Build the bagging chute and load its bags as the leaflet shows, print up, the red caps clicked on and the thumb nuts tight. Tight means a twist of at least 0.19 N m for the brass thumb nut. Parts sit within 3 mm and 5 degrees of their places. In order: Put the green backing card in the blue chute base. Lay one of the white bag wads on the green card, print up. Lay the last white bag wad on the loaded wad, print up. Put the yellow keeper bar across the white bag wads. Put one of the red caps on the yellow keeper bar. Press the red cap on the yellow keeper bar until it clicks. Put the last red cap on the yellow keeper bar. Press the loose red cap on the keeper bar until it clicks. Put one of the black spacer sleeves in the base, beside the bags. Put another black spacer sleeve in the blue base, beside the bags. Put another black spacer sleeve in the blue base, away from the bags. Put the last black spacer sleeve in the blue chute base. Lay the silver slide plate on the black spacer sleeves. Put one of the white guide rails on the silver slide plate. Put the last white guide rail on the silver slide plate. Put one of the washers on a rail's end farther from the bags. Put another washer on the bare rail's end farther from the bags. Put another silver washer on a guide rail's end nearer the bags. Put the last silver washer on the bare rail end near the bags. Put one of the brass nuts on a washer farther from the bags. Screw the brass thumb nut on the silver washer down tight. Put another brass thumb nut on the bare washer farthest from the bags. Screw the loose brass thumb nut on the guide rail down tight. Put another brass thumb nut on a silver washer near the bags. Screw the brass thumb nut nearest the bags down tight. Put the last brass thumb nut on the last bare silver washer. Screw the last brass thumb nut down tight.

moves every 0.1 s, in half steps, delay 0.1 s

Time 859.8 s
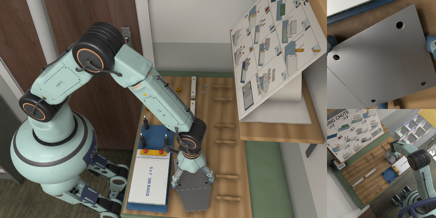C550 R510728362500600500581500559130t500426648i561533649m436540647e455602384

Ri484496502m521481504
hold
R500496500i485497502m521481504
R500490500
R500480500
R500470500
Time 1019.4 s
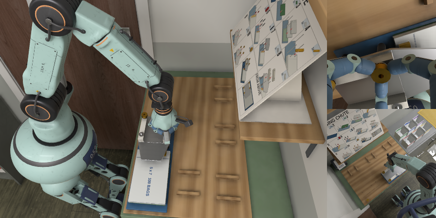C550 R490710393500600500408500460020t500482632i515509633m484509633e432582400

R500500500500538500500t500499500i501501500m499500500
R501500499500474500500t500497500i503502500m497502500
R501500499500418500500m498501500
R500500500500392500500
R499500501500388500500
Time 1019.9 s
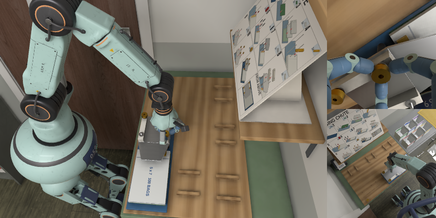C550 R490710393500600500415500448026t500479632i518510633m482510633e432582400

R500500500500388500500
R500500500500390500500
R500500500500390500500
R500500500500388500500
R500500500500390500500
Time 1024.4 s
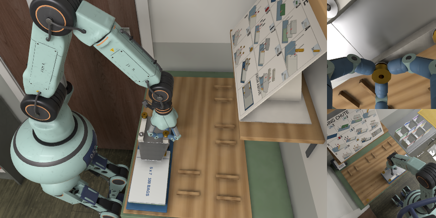C550 R490710393500600499599500510020t500482632i516508632m485509633e432582400

R499500499501616499500
R500500500500616500500
R500500500500618500500
R499500499501616499500
R499498499501616499500
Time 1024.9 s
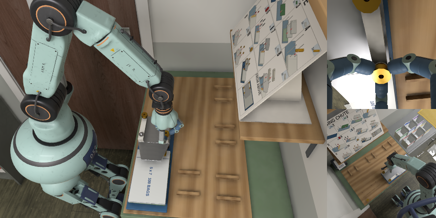C550 R490710393500600499554499416020t500482632i516508632m485509633e432582400

R500500500500614500500i494500498m503496497
R500500500500614500500
R499500499500616500500
R499500499500616500500
R500500500500616500500
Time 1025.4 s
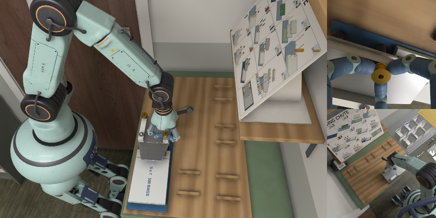C550 R490710393500600499451499413020t500482632i515509632m484508632e432583400

R500500500500616500500
R499500501500610500500t500502499i497499498m504498498
R499500501500580500500t500501500i499500500m501499500
R500500500500536500500t500499500i501500500m499500500
R500500500500472500500t500497500i502502500m497501500
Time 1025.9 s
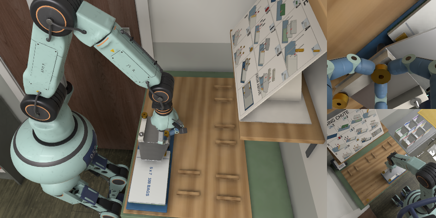C550 R490710393499600500401499484021t500482632i516509633m483508633e432583400

R500500500500418500500
R500500500500394500500i501501500
R500500500500388500500
R500500500500390500500i501500500m500501500
R500500500500388500500
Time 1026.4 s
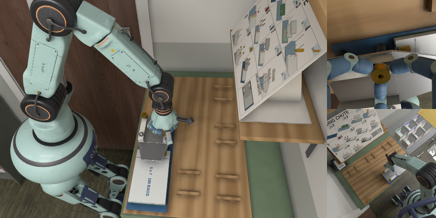C550 R490710393499600499443499418026t500479632i517510632m481509633e432583400

R500500500500388500500t500500501
R500500500500388500500
R500500500500388500500
R500500500500390500500
R500500500500390500500
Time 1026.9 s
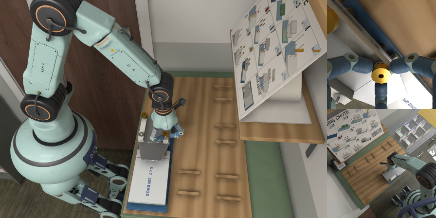C550 R490710393500600499543499410026t500479633i518510633m481510633e432582400

R500500500500388500500
R500500500500390500500
R500500500500392500500
R500500500500390500500
R500500500499388501500
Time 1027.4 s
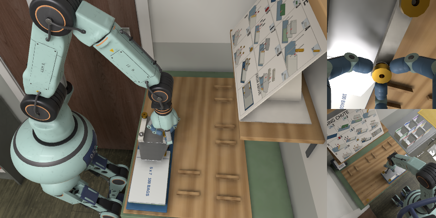C550 R490710393500600499600500492026t500479633i518510633m481510633e432582400

R500500500499390501500
R500500500500390500500
R500500500500390500500
R500500500500388500500
R500500500500388500500
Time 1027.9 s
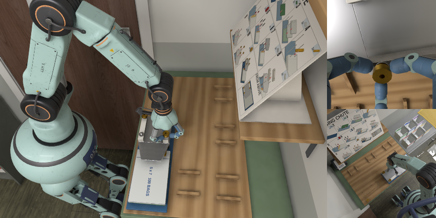C550 R489710393500600499557500582027t500479633i518510633m481510633e432582400

R500500500500390500500
R500500500499390501500
R500500500499390501500
R500500500500388500500
R500500500500390500500
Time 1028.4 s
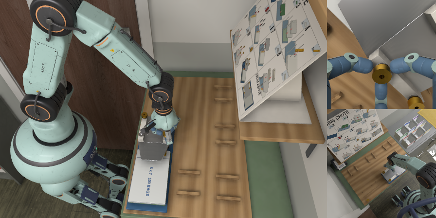C550 R490710393500600499457500590027t500479633i518510633m481510633e432583400

R500500500500390500500
R500500500500398500500t500505500i496498500m505498500
R500500500500444500500
R500500500500492500500t500505500i496498500m505498500
Rt500500499i499500500m501500499
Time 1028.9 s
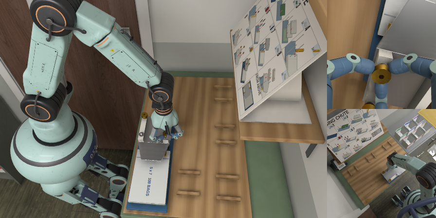C550 R490710393500600499406500535021t500482633i516509633m483509634e432583400

Rt500502498i497498498m504498497
Rt500503497i495497497m506496496
hold
R500500500500508500500t500502499i497499498m504498498
R500498500500550500500
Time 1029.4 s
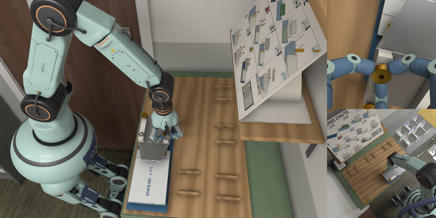C550 R490710393500600499408500539020t500482633i515508633m484509633e432583400

R500498500500592500500
R500500500500612500500m503497498
R500500500500616500500t500503498i496499497
R500500500500616500500i495499497m504496497
R500500500500614500500
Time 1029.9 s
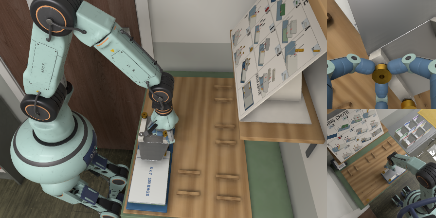C550 R490710393500600499483500598020t500482633i516508632m484509633e432583400

R500498500500616500500
R500498500500616500500
R500500500500616500500
R500500500500614500500
R500498500500614500500
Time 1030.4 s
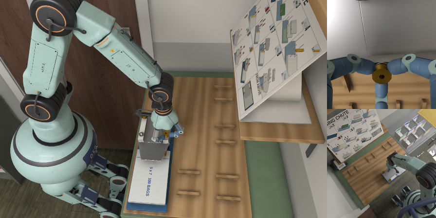C550 R489710393500600499579501561020t500482632i516508632m484509633e432583400

R500498500500616500500
R501500499500616500500
R501500499500616500500
R500498500501616499500
R500500500501616499500
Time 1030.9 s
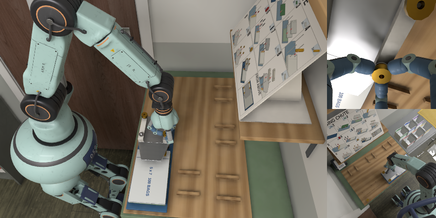C550 R490710393500600499590500457020t500482633i516508632m484509633e432583400

R501500499500614500500
R501498499500616500500
R500500500500616500500
R499500499500616500500
R499498499500616500500
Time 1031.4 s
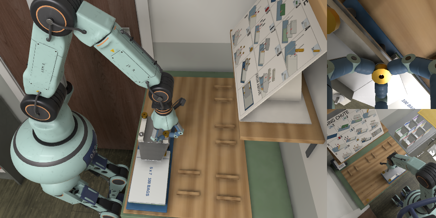C550 R490710393500600499504499400020t500482633i515508632m484509633e432583400

R500500500500616500500
R500500500500616500500
R500498500500616500500
R500500500500616500500
R500500500500610500500i497499498m503497498
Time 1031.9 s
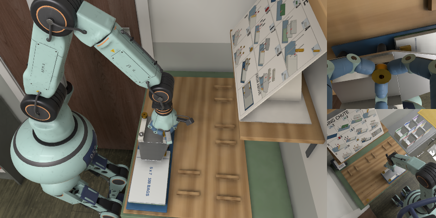C550 R490711393500600499412499452020t500482632i515508632m484509633e432583400

R500498500500578500500t500501500i499500500m501499500
R500498500500536500500t500499500i501500500m499501500
R500500500500472500500t500497500i502501500m498501500
R500500500500418500500
R500500500500394500500
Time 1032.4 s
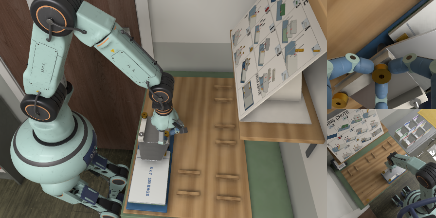C550 R490710393500600500409499458025t500479633i517509632m482510633e432583400

R500500500500388500500i501501500
R500500500500390500500
R500500500500388500500m499501500
R499500499500388500500
R499500499500388500500
